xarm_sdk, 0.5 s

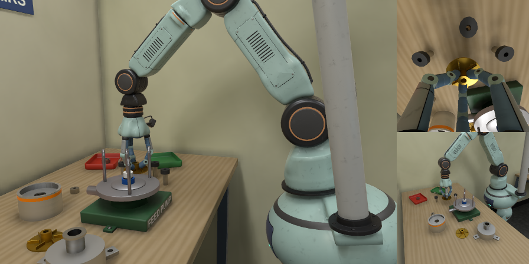R 448 -24 67, 0 0 -100, -72 69 0, 15, tips 0 -14 146, 14 9 145, -14 8 146. Base. Camera 26 799 356, 25 -95 -20, -97 -26 0
arm.set_servo_cartesian([447.6, -24.5, 66.6, 180.0, -0.2, -133.9])
arm.set_gripper_position(88)
arm.move_thumb(0.0, -14.1, 145.6)
arm.move_index(14.0, 8.6, 145.4)
arm.move_middle(-13.6, 7.6, 145.8)
base.move(0.0, 0.0, 0.0)

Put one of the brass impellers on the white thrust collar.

arm.set_servo_cartesian([423.9, 37.7, 143.0, 179.9, -0.3, -139.7])
arm.set_gripper_position(1)
arm.move_thumb(0.0, -0.8, 138.6)
arm.move_index(-3.7, -3.0, 133.7)
arm.move_middle(5.6, -2.8, 133.8)
base.move(-0.2, 0.2, 0.0)
